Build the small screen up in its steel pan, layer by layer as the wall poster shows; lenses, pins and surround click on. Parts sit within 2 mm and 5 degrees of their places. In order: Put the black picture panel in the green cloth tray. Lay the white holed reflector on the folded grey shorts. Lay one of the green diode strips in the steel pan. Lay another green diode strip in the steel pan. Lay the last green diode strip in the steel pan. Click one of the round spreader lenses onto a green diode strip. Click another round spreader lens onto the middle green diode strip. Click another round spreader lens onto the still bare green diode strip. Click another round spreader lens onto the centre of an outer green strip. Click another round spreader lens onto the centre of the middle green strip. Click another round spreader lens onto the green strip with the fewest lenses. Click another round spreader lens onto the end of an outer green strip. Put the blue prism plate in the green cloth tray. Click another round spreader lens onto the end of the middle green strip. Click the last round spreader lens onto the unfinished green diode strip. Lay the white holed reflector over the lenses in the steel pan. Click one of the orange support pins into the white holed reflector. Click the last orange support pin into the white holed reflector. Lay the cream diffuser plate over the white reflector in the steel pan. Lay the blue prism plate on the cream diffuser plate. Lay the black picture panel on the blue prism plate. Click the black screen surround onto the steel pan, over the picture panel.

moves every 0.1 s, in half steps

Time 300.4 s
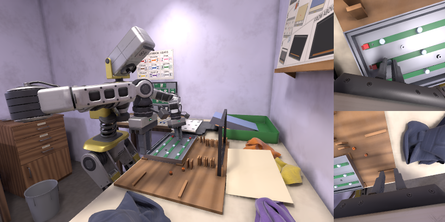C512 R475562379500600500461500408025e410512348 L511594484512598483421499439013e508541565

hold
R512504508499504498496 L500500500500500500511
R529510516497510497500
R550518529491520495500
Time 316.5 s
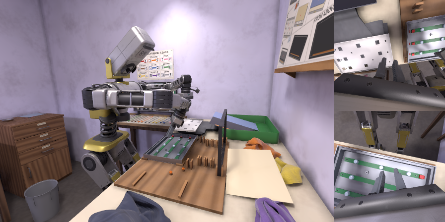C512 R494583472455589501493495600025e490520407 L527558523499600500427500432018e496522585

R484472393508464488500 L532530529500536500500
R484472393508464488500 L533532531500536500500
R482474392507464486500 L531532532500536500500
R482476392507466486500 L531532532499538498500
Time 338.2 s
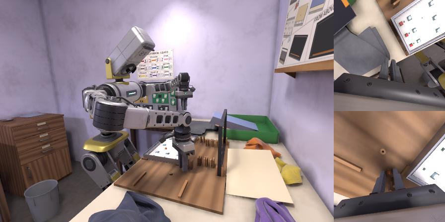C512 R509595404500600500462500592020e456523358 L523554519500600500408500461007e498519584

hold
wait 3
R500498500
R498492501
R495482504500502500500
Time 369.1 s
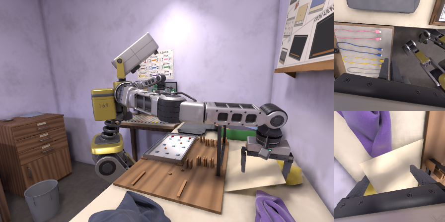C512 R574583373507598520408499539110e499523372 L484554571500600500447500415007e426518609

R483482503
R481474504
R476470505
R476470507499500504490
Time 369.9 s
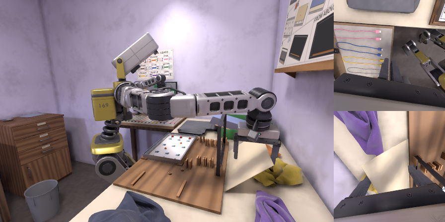C512 R567571375507598519408499539100e491519366 L484554571500600500447500415007e426518609

R478468510
R478468510500500500484
R478468510500500500500
R475472511500500500470
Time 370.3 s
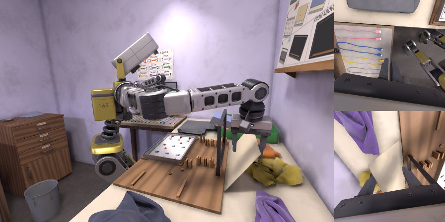C512 R562564377506598519408498539070e487518364 L484554571500600500447500415007e426518609

R473476513
R471482514502500500485
R468490516
R468498518500500502490
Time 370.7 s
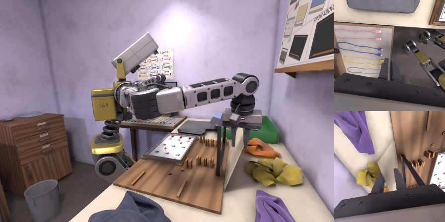C512 R556560380507598520408498539026e481517361 L484554571500600500447500415007e426518609

R470506516
R474508515
R477510514
R479508512
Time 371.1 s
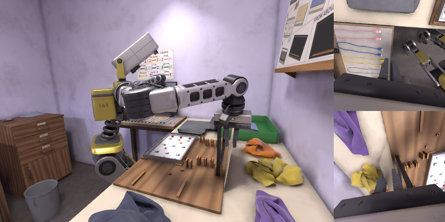C512 R550561384506598519408498539016e476516359 L484554571500600500447500415007e426518609

R484504509
R489502504
hold
hold
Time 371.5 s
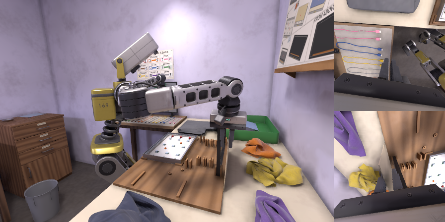C512 R547562385506598519408498539016e474516359 L484554571500600500447500415007e426518609

R500500500500500500484
hold
hold
hold
hold
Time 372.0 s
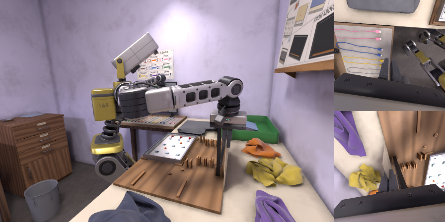C512 R547562385506598519408498539002e474516359 L484554571500600500447500415007e426518609

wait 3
R502496500
R502490498
R506480499
R509472498
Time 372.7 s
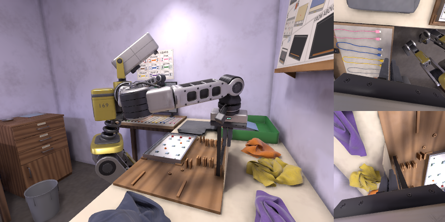C512 R548560385506598519408498539002e475516359 L484554571500600500447500415007e426518609

R511464496
R513454495502500498500
R516448493
R518444493
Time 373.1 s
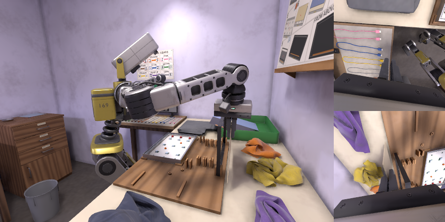C512 R551551383506598520408498539002e479516360 L484554571500600500447500415007e426518609

R520442494
R520442492
R524444491
R526446491
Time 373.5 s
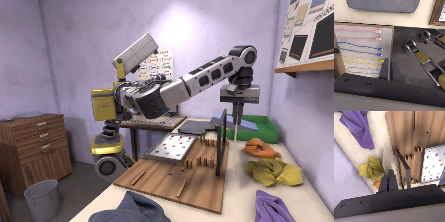C512 R555539382506598520408498539002e487516364 L484554571500600500447500415007e426518609

R526450491e542484525
R526456491e532470523
R520466492e519470516
R514474493e512474511
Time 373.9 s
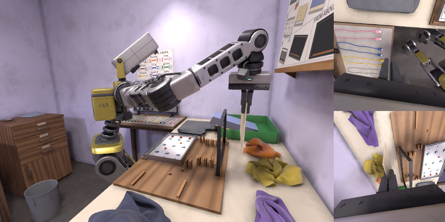C512 R560530380506598520408497539002e494511369 L484554571500600500447500415007e426519609

R507486497
hold
hold
hold
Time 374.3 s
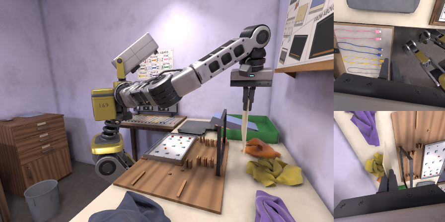C512 R561528379506598519408498539002e495509369 L484554571500600500447500415007e426518609

R500498500
B500500494
B500500483
B499500469
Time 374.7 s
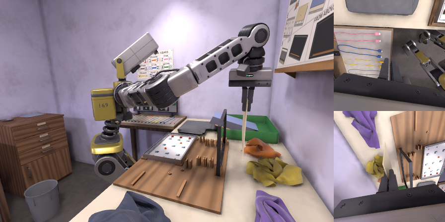C512 R558528375506598519409498542002e493509368 L487554569500600500444500417007e429518609

R498500498 L500500498 B498500456
R497500495 B498500445
L500500498 B498500436
L502500498 B498500429
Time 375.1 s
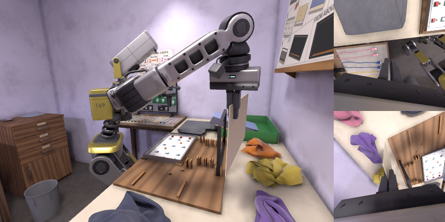C512 R537528353510598518418498557002e473509358 L501554556500600500431500428007e449518606

B498500425
B498500424
B498500425
B498501429
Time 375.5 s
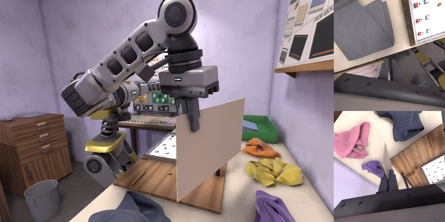C512 R505528330514598515433498574002e444509349 L515554536500600501416500445007e476518597

B498501435
B498500443
B499500453
B499500465
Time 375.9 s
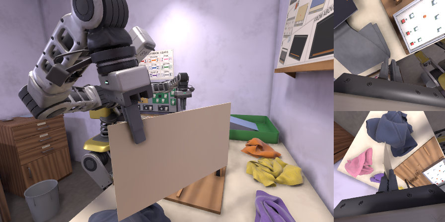C512 R480528319516598513445498584002e421509348 L522554521500600501409500459007e495518586

R503498503 L501500502 B500500479
L500500504 B500500492
hold
R503498501
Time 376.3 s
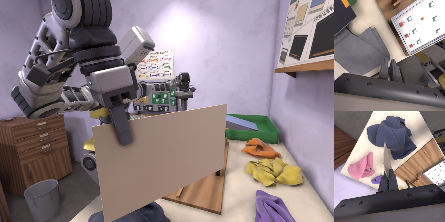C512 R476528318516598513447498585002e416509348 L523554519500600500408500461007e499518583

hold
R500500500
hold
hold
hold
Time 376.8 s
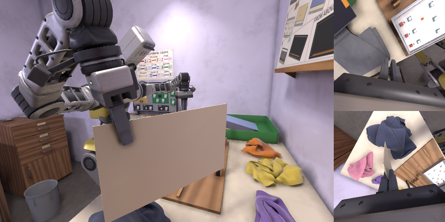C512 R476528318516598513447498585002e416509348 L523554519500600500408500461007e498518583

R503498516499496498500
R507496536496492495500
R514494562492486492500
R519492583492482491500 L500500500500500500519
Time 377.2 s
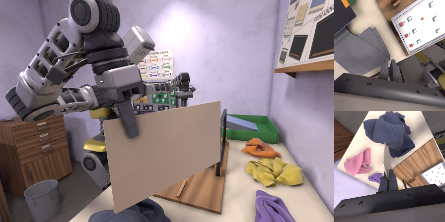C512 R478527327519598509441504581002e413511348 L523554519500600500408500461007e499518583

R522490600491480489500 L503500497495504498500
R525490607493478488500 L508498492489508496500
R526490609493478488500 L511498484482512495500
R528488608493480488500 L516496478477516493500
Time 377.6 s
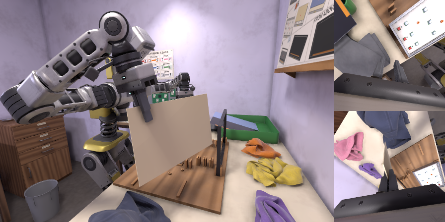C512 R483526350525597505430514570002e409512348 L525554516503600491405500468026e497519585

R528488608493480488500 L520494476472520490500
R528488610493480488500 L520492476469522489500
R528490610492480486500 L517492475469522489500
R528488610492480486500e536478502 L517490475470522491500
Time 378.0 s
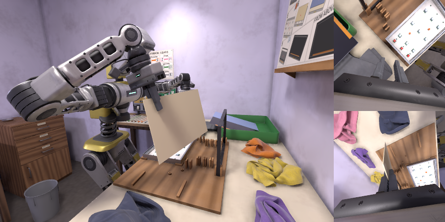C512 R489523373533594503423526558002e414510348 L529552511507595469401501483026e492520588

R528488608492482486500 L517488475470520491500
R529488607492484486500 L517486475469520489500
R529490607493484488500 L516486478469522489500
R528488608493484488500 L515486478469522489500
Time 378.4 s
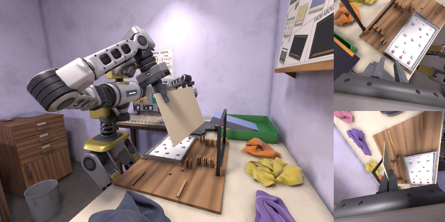C512 R495521396541591500419536546002e425505349 L533549506506585448400506499026e489520591

R528488608494486485500 L515484478469522489500
R528488608494486485500e578460529 L512482477469522489500
R525488603494488487500e578456538 L513482479470522491500
R524488594495490489500e573458542 L513480479470520491500
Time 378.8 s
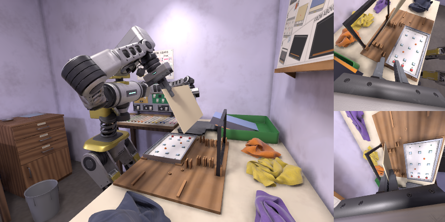C512 R501519418550587499419546537002e443496355 L536546501501571429402514512026e487521592

R517492573497492493500e555468537 L511480480469520489500
R512492547499496494500 L509480481471522489500
R505496522 L509480481471522489500
L508478479469522489500
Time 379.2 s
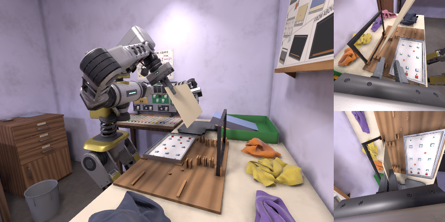C512 R503518427553585500420550534002e452491361 L538541497494554416406526523026e488523591

L507478482470522491500
L505480482470522491500
L506480484469522489500
L506480484469522489500
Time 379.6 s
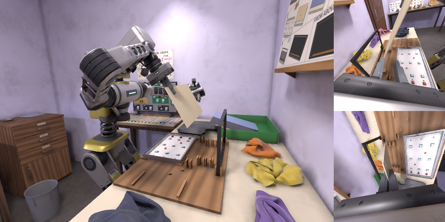C512 R503518427553585500420549534002e451491361 L539537493483534408413539531026e492528588

L504480485472520490500
L503480486474518492500
L501486488480514494500
L501492493487510495500
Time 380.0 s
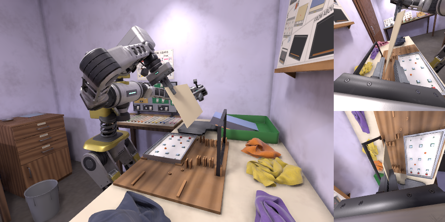C512 R503518427552585500420549534002e451491361 L540533490473520406419549534026e496533584

L501496497493506499500
hold
L499500498500500500500
hold
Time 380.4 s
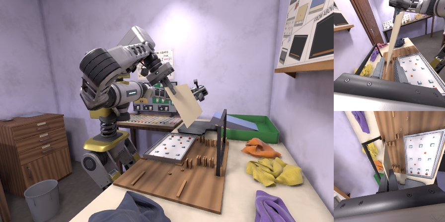C512 R503518427552585500420549534002e451491361 L540533490471518406420550534026e497534583

hold
L497502497
L495504493
L493506484500498500500e498516496
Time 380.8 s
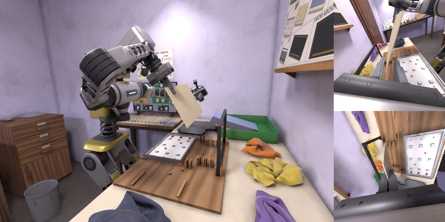C512 R503518427553585500420549534002e451491361 L539533489472518406420550534026e497534583

L491508475
L489510470
L490508467
L490506467
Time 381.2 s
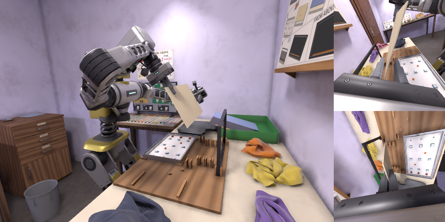C512 R503518427552585500420549534002e451491361 L537535483472518406420550533026e498537581

L492504471
L494504481
L497502488
L498502496
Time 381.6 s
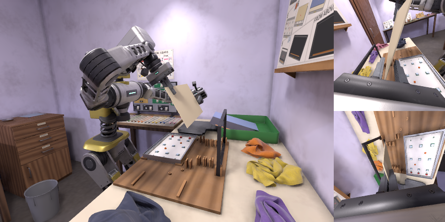C512 R503518427553585500420549534002e451491361 L536536479472518406420550533026e499538579

hold
L500500500500500500474
hold
hold
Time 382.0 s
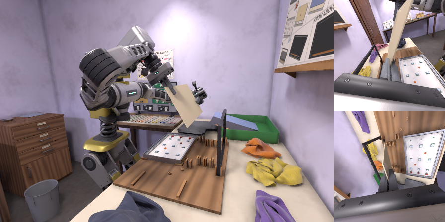C512 R503518427553585500420550534002e451491361 L536536479472518406420550533002e499538579

hold
hold
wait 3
R500500500500500500524
hold
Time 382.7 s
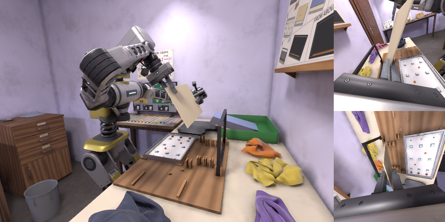C512 R503518427553585500420550534026e451491361 L536536479472518406420550533002e499538579

hold
hold
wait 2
R496494502
R492486501
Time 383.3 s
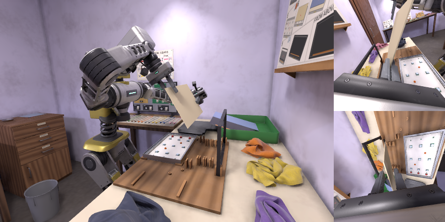C512 R503517427553585500420550534026e451491361 L536536479472519406420550533002e499538579

R485474500
R473460499
R461454491498498501500
R450456480499494503500
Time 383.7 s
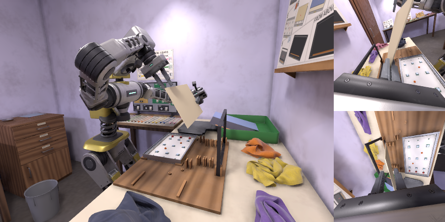C512 R496509426552585500420550533026e449488361 L536536479472518406420550533002e499538579

R443470464497488508500
R435490446496482511500
R438512433493478514500 L498502501499500503500
R447534425493474518500 L496504502501498508500
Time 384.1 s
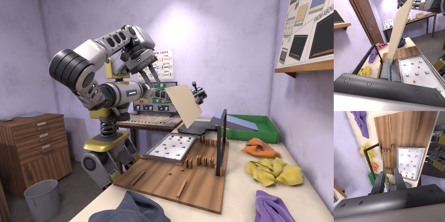C512 R483508414545589504412544519026e436493354 L536536479472518406420549533002e499538579

R460552424492472521500 L493508505506498515500
R472566427492472521500e428556475 L488514507510498524500
R483576431490474522500 L484516509514498531500
R490582437490474522500 L483518512514498533500
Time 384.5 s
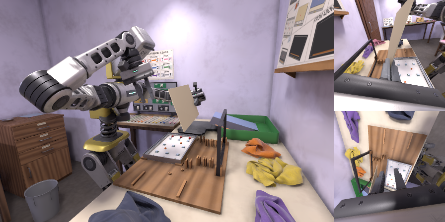C512 R478522398530595506405530498026e422505349 L533539481470522407411530535002e498537581

R496586441491474519500 L483520512517498534500
R497588444491474519500 L481520511517498534500e495486509
R495590450491476519500 L479520511515498535500
R493592455491476519500 L480520513515498535500
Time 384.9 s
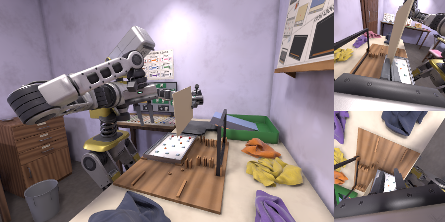C512 R477542387514599504403515479026e413512348 L529544483466525409407502536002e496535583

R491592460493476518500 L480522513515498535500
R489590465493478518500 L480520513514496533500
R488576473494482516500 L478520514517496534500
R490554482496488511500 L478520514517498534500
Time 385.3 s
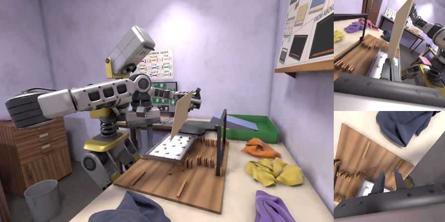C512 R475559380501600501407501464026e410516348 L524549486462528412409474532002e494534585

R493530490498494505500 L480518513514498533500
R497512497498498501500 L479520511514496533500
L477520512515496535500
L477520512515496535500
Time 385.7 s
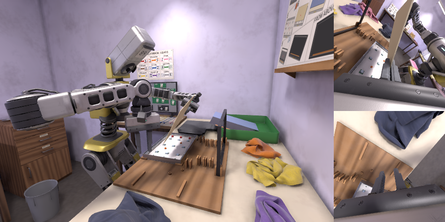C512 R474562379500600500407500462026e410517348 L520553489457528414418449525002e492533586

L480520513515496535500
L480520513517498534500e496490506
L481518511516498532500
L481518511514496533500
